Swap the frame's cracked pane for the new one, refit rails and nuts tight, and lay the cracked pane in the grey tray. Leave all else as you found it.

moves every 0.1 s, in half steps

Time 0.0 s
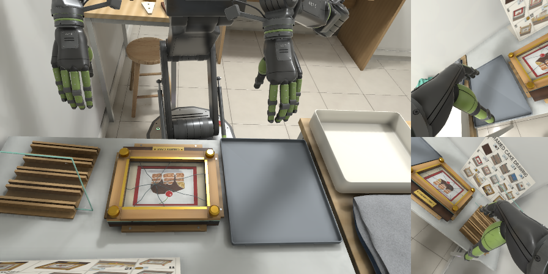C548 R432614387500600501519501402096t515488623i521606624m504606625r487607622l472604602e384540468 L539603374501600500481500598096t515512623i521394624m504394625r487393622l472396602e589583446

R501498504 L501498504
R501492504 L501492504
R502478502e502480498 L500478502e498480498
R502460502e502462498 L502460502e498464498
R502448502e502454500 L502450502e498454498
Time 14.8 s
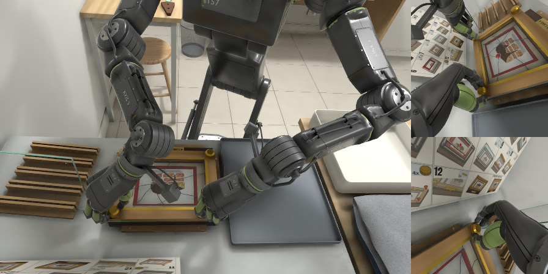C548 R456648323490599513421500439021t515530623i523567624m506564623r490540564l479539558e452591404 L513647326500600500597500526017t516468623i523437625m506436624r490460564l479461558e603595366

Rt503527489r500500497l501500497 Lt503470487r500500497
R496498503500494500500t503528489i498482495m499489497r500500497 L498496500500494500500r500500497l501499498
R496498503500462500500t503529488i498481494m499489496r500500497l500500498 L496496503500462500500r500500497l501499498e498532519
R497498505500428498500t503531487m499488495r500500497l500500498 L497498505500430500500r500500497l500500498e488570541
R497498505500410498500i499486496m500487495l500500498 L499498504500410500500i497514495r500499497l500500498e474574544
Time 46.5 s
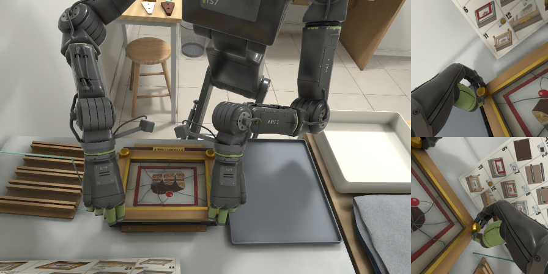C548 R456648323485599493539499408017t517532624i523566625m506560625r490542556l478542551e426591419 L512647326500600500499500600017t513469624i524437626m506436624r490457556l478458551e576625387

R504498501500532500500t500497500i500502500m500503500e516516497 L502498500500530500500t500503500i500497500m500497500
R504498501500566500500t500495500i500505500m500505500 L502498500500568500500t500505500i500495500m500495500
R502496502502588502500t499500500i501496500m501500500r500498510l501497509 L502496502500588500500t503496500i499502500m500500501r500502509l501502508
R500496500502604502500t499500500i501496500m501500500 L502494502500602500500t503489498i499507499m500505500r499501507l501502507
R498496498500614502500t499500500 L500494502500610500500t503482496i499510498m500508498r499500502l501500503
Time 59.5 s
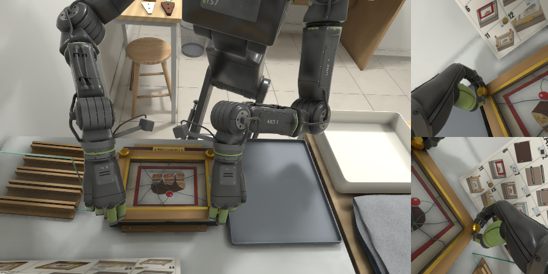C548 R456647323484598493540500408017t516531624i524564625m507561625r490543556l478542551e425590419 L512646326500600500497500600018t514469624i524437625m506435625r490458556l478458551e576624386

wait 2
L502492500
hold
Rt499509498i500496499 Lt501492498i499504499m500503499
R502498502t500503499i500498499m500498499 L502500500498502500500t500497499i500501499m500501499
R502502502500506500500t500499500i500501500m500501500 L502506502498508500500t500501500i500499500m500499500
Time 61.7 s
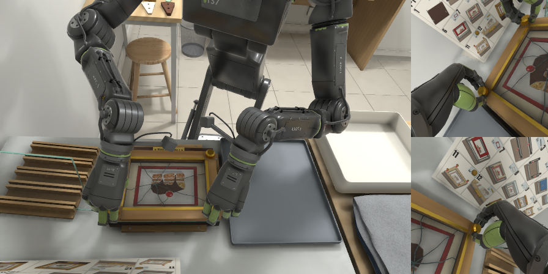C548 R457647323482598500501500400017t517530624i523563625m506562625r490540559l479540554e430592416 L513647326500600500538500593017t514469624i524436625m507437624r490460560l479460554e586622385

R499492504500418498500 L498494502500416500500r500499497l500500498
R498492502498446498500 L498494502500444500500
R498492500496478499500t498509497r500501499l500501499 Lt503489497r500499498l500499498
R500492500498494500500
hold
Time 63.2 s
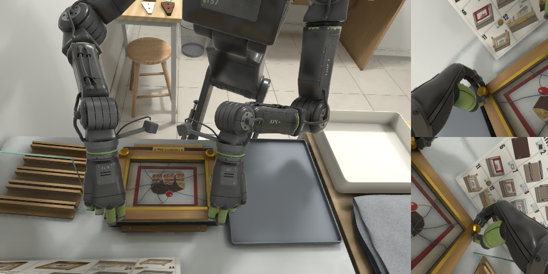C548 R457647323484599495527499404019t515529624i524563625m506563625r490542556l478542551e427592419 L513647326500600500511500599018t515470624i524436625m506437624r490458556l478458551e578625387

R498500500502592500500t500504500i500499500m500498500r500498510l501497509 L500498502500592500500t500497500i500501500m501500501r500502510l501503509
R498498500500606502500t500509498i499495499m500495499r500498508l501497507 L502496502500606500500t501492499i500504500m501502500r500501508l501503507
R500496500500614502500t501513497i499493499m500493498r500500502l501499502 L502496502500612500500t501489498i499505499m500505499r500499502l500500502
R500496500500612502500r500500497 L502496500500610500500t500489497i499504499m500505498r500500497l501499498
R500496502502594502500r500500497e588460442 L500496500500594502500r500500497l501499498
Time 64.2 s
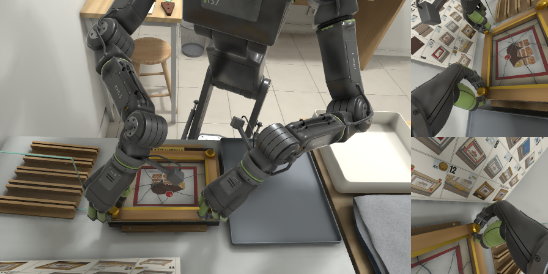C548 R456647323485598509446500416016t516530624i524563626m506560625r490541558l479541553e442594410 L513647326500600500582500558017t515469624i524438625m506436625r490458557l479459552e595615379

R503500504500386498500i499494498r499501498 L500500500500388500500
R503496504500396498500e434486537 L502498500500396500500i499503499l500499499
R503494504498408498500 L502496500500408498500
R503492504498422498500 L504494499500422498500
R503492504498456498500 L504494501500454498500
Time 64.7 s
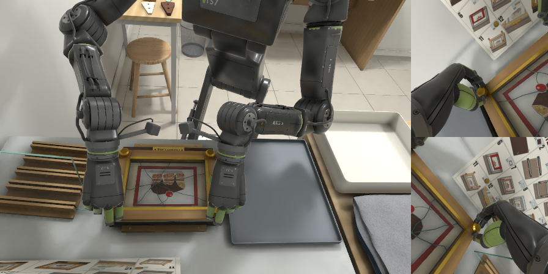C548 R456647323484599494534500406016t516531624i524564626m506561625r490542556l478542551e426591419 L512646326499600500504500600017t515469624i523438625m506436625r490458556l478458551e577625387

R504492501498484500500
R505492503
R505492503500500500500t499510497i499493498r500501500
Rt499507498i499495499m500498499 L504496501t500492498i500502499m500505498
R505496503500502500500t500502500i500498500m500499500r500500499 L504500501t500498500i500501500m500501500
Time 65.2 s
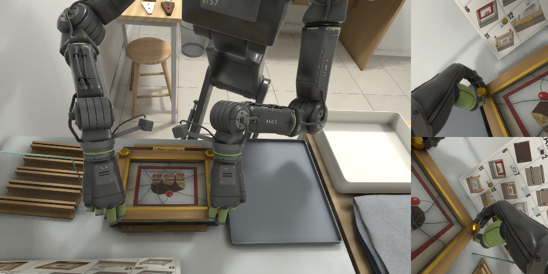C548 R456647323485599492540499409016t516531624i524564626m507561625r490543556l478542551e425591419 L512646326500600500497500600017t515469624i524437625m507436625r490458556l478458551e575625387

R505500503500512500500t501499500i500501500m500501500r500499500 L504502501500512500500t500501500i500499500m500499500
R504500501502542500500t501497500i500503500m500503500e522522498 L504500501500544500500t500503500i500496500m500496500
R502500502502572500500t501495500i500505500m500506500 L504500501500574500500t499506500i500494500m500494500
R500500500502592502500t499505499i500496499m500497499r500498510l501497508 L502498500500594502500t500494499i500502500m500503500r500502510l501503509
R498498500502606502500t499511498i499492499m500493499r500499508l501497507 L500496500500608502500t501488498i499506500m499507499r500502508l501502507
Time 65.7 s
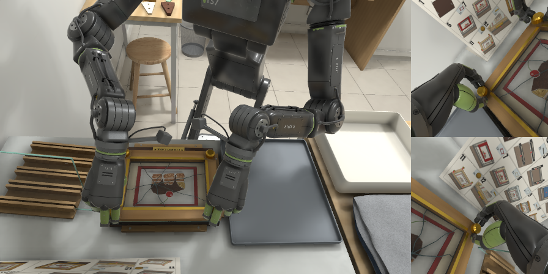C548 R457647323484599499504500400025t517527624i524568626m507565625r490542556l478542551e432595417 L513647326501600500534499594026t515473625i524433625m507431625r490458556l478458551e587622384

R498498500500614502500t500515497i499490498m499491498r500500502l500499502 L500494500498614502500t500495500i500503500m500503500r500501508l500501507
R498498500500612502500l501500498 L500494500498610502500t499499500
R496498503502596502500t503513497e590462441 L498494500498596502500t499494498i500502499m500502499r500500501l501500500
R497496505500554502500m500496498r500500497l501501498 L498494500499554504500t499489497i499504499m500505498r500500497l501500497
R497496505500508502500l500501498e504484491 L498494500501508504500t499488496i499505498
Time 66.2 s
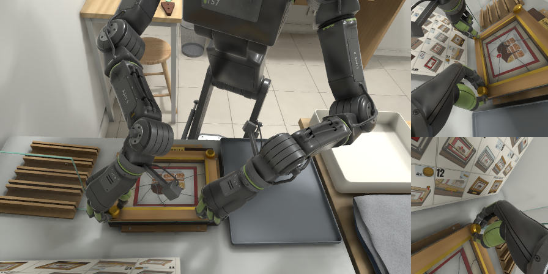C548 R457647323490599513421500439016t514530625i524563625m506561625r490541560l479539555e452592405 L513647325501600500596499527018t516469625i524436625m506436625r490460565l479461558e596611375

R497498505500456502500e452502518 L496496503500456502500t499488496m500505498r500500497l500500497
R499500504500416502500t503509498i499496499m500497499r500501498l500501498 L496498503498416500500i499505499r500500497l500500498
R499500504498394500500 L498498502498396500500l500500498
R499500504500388498500t502511497i499494499m500497499r500501498e414496550 L498498500500388500500r500500497l500499498
R501498504500396498500t502512496i499493498m500496498r500501499l500501499 L500496500500394500500
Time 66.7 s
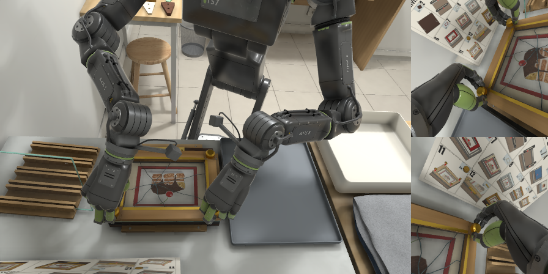C548 R456647323483599503484500401016t516531625i524564626m506561625r490542557l479541552e432593415 L513647326500600501552499585017t514468624i523437625m507435625r490460560l479460554e590619382

R501496504498410498500 L502494500498408500500r500499497l500499498
R501494504498420498500r499501499 L502494500498420500500
R502492502498450500500t500509498i499493498m500497499 L502492500500450498500
R502492502498482500500t500510497m500496498e496488499 L502492502500482498500r499499499l500499498
Rt500511497i499492498 L504494501
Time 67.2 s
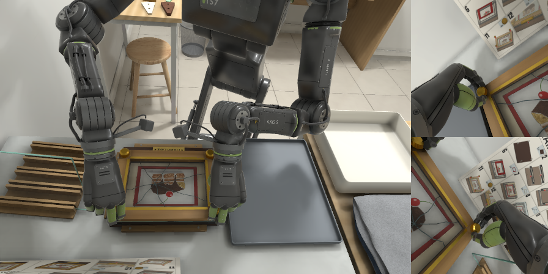C548 R456647323485599492540499408017t517531624i524564626m506561625r490543556l478542551e425590419 L512647326500600500497500600017t514468624i523437625m507435625r490459557l478459552e576624386

Rt500512497
Rt500510498i499494499m500497499 Lt501490498i500503499m499504499r500499499
R502496502t500504499i500498499m500499499 L502498500t500496499i500501499m500502499
R502502502500506500500t500499500i500501500m500501500 L502500500500508500500t500501500i500499500m500499500r500501500
R502502502502536500500t500497500i500503500m500503500e520526498 L502500500500538500500t500503500i500497500m500497500r500501501l500500501
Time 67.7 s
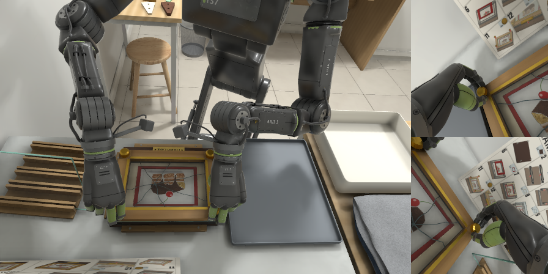C548 R456647323485599492538499408018t516530625i524565626m506561625r490543556l478542551e425589419 L512647326500600500499500600019t515470624i524436625m507435625r490458556l478458551e577624386

R502500502502572502500t500495500i500505500m500505500 L502498502500572500500t500504499i500495500m500495500
R502498502502592502500t499505499i500496499m500499500r501498510l501497508 L504498501500592500500t500496499i500501500m500502500r500501509l501503509
R500496500500606502500t499511498i499492499m500495499r501498508l501497507 L502496502500606502500t501490498i499505499m500505499r500501507l501502507
R498500500500614502500t500515497i499491498m500492498r500500503l500499503 L500496502500614502500t501486497i499507498m500508498r500500502l501500502
R496498501500612502500i499493498r500500497l501500498 L500494500500610502500r500500497l501499498
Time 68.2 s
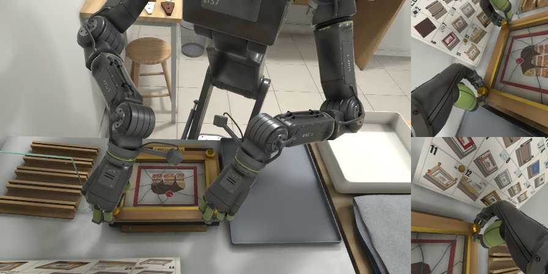C548 R457647323486599507455500410017t514530625i524563626m506561625r490541563l479539557e440595412 L513647326501600500575499566017t516468624i523436625m506435625r490460563l479460557e595615379

R496498503502598502500t503513496r500500497e595466443 L498494500498598502500i500505499r500500497
R497498505500558502500m500496498r500500497l501501498 L498494500499558504500r500500497l500500498
R497496505500514502500l500501498e510480490 L496494503500512502500t499490497l500500498
R497498505500460502500t504513497r500501497l500500498 L496496503500460500500r500499497l500500498e499518516
R496500503500418500500l500500498 L497498505500420500500
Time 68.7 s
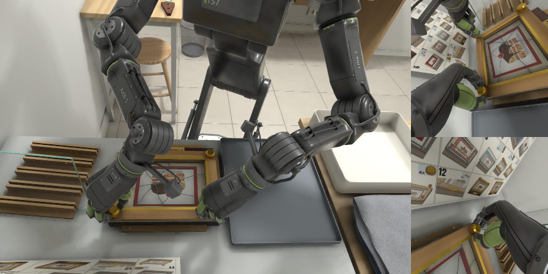C548 R456647323488599512429500429017t515530624i524563625m506561625r490541559l479540553e447591406 L513647325501600500592499539017t515468624i524437625m507436625r490459559l479460554e597611375

R499500504500396500500e408506549 L499498504500398500500t500489497r500499498l500499498
R499500504498386500500m500496499r499501498l500501499 L498500502500388500500
R499498504498394498500 L498498500498394500500
R501496504498410498500 L500496500498408500500t502490497r500499499l500499499
R500494502500418500500t500512496r500501499l500501499e468478514 L502494500500418500500
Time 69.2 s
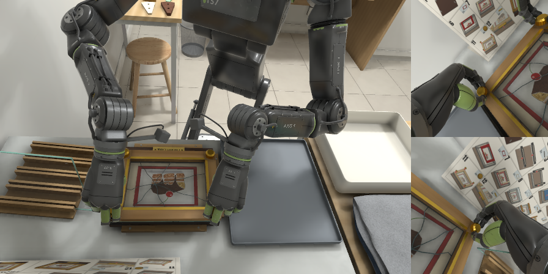C548 R456647323483599497516500401017t517531625i524564626m506561625r490542556l478541552e427590418 L512647326499600500522500597017t514468624i524437625m507435625r490458557l478459552e584622384

R502494502500444500500 L502494500500444500500
R502494502498476498500 L502494502500476498500
L502494502
Lt503489497r499499499
Rt499511497m500496498 Lt503490497i499503499
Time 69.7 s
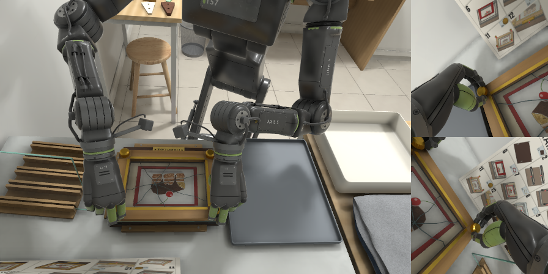C548 R456647323485599493541500409017t517531624i524564626m506561625r490543556l478542551e424588419 L512647326500600500497500600017t514468624i524437625m507436625r490458556l478458551e577624385

R502496502500502500500t500505499i499497499m500498499 L502496502500502500500t501495499i499501500m500502500r500499500
R502500502500504500500t500499500i500501500m500501500 L502500500500506500500t499500500i500499500m500499500r501501501
R502502502500528500500t500498500i500503500m500503500e518522497 L502500500500530500500t499503500i500498500m500497500
R502502502500562502500t500496500i500505500m500505500e538546497 L502500502500562500500t499504500i500496500m500495500
R502500502502586502500t499503500i500498500m500499500r500497510l501497509 L502498502500584500500t501500500i499503500m499500500r499502510l501503509
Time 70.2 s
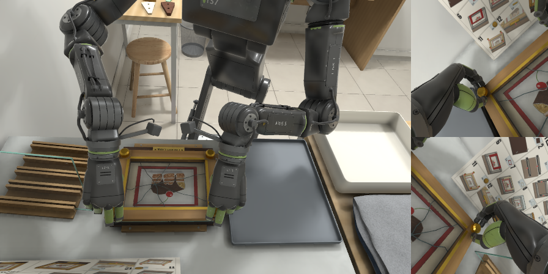C548 R456647323484599496519499402023t516528625i524567626m506564625r490543556l478542551e428593419 L513647325500600500520500598023t514472624i524434625m507433625r491458556l478458551e583622384

R500498500502602502500t499508498i499494499m500495499r500497509l501498508 L500498502500600500500t501494500i499502500m500503500r499502509l501503508
R498496498500612502500t500513497i499492498m500493498r500499504l501499503 L500496502500612500500t502490498i499504499m500506499r499500504l500501504
R498498500500612502500t501513497m500494498r500500497l501500497 L500496502500610502500t501488497i499505499m500506499r500500497l500500497
R498498502500606502500t502513497r500500497l501500497e598472440 L500496502500604502500r500500497l501500497e515458462
R499496504500572502500r500500497l500500498 L498494502500572502500t499490497i499506498m500504498r500500497l501499498
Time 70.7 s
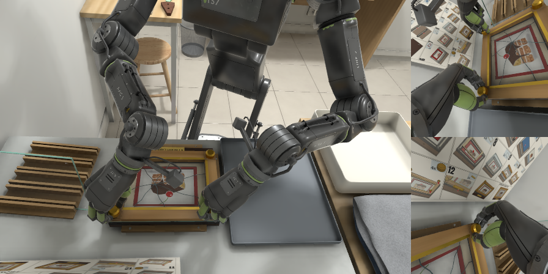C548 R456647323489599512428501430017t514530624i524563625m506561625r490540561l479539555e449594407 L513646325501600500593499537017t517468624i523436625m506436625r490460562l479461556e597611375

Rr500501497l500500498e524476479 L498496502500526502500t498490497r500500497l501499498
R496496503500472500500t503512497l500501498 L496496503500472502500l500499498e492524520
R496498503500424500500t503511497r500501498l500501498 L499498504500424500500i500505499r500499497l500500498
R499500504498398500500r500501498l500501498 L499500504500398500500e470550545
R501500504498386500500t501512496e408498551 L498500500500388500500r500499498l500499498
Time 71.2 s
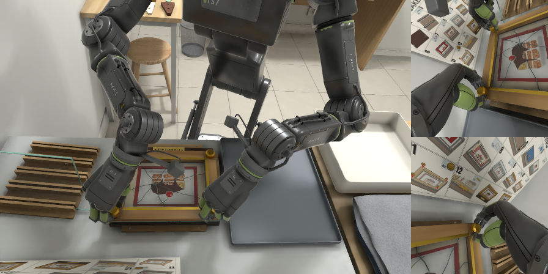C548 R456647323485599507457500410017t516531625i524564625m506561625r490541557l478540552e439593411 L513647326500600500574500567017t514468624i524437625m507435625r490459558l479460553e594617381

R501498504498390500500i499495499r499501499l500501499 L500498500500392500500
R500496502498404498500t500511497r499501499 L500496500500404500500
R500492502500416498500 L502494500500414498500t502490498r500499499l500499499
R502492502498440500500 L502494502500440498500
R502492502498474500500 L502494502500474498500
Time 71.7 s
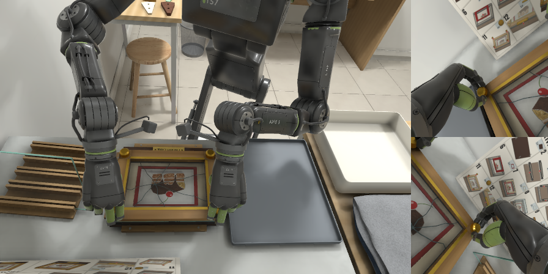C548 R456647323484599493538500407016t517531624i523564625m506561625r490542556l478541551e425590419 L512646326499600500500500600017t514469624i524438625m506436624r490458556l478458551e576625387

hold
L502494502500500500500
hold
L502494502t502489497r500499500
L502492502
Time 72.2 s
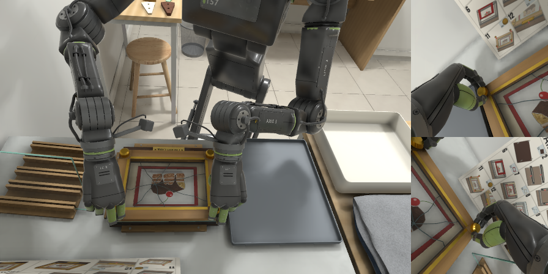C548 R456647323484599493540500408016t517531624i523564625m506561625r490542556l478541551e425590419 L512646326500600500497500600017t514469624i524437625m506436624r490457556l478458551e575625388

Rt498511497r500501500 L502490502
hold
hold
Ri500495499 Lt502490497m500504499
R502498502t500505499i500498500m500498499 L502498502t501495499i499502500m500502500
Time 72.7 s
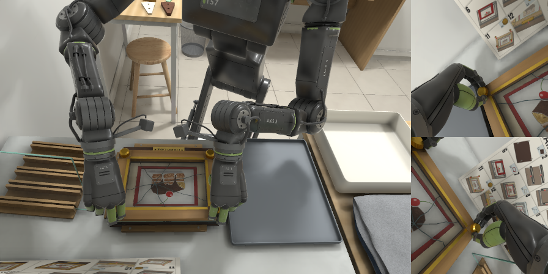C548 R456647323484599493540500408016t515531624i524564625m506561625r490543556l478541551e425590419 L512646326500600500498500600017t515469625i524437625m507436625r490457556l478458551e575625387

R502502502500508500500t501500500i500501500m500501500 L502504502500508500500t500501500i500499500m500499500
R503502504500540500500t500498500i500503500m500503500e519520494 L502504502500540500500t500502500i500498500m500497500
R502500502502572500500t500496500i500505500m500504500 L502500502500574500500t500504500i500496500m500495500
R502500500502594502500t500505499i500497499m500497499r500497510l501498508 L502498502500594500500t500494499i499503500m500502500r500503510l501503509
R500498500502608502500t500511498i499494499m500494499r500497508l501498507 L500498502500608500500t501489498i499506499m500505500r500502508l501503507
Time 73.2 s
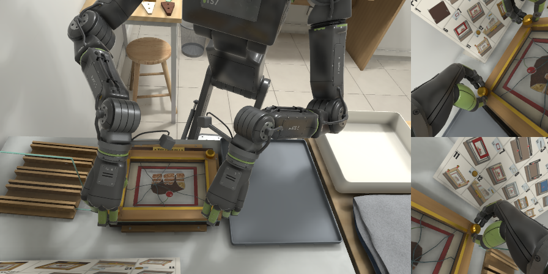C548 R456647323484599503484500401020t515529624i524565625m506562625r490541562l479540556e431594416 L513646326501600500553500585020t515470625i524436626m506434625r490460561l479460556e587622385

R498500502500614502500t501515497i499492499m500492498r500499502l501500502 L500498502500614500500t501485496i499508498m500507498r500500502l501501502
R498498502500612502500 L500498500500610502500i499507498r500500497
R498498502502596502500e595466443 L500496500500592502500r500500497
R498498502500552502500m499496498r500500497l500500498 L498496500500550502500m500504499r500500497l500499498
R499496504500502502500t504512496l500500498e499486494 L498496502500502502500t498488496l500499498
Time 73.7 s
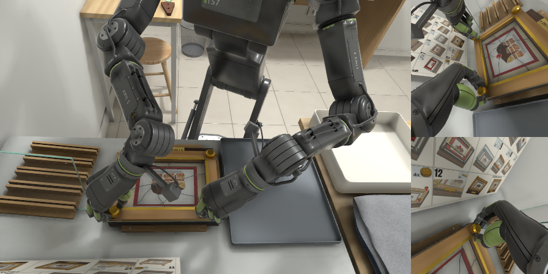C548 R456647323490599513421500439016t513531625i523563625m506561625r490541560l479540554e452591404 L513646325500600500596500527017t517468624i524437625m506437625r490459559l479460554e595611375

R499498504500450500500r500501497l500500498e445502521 L498498502500450500500r500499497l500499498
R498500502500412500500 L498500502502414500500
R499500504500394500500i499495498r500501498l500501498 L498500502500394500500t499488497r499499498l500499498e465548541
R501500504500386500500 L498500502500386500500
R501498504498396500500e432484538 L500498500500396500500
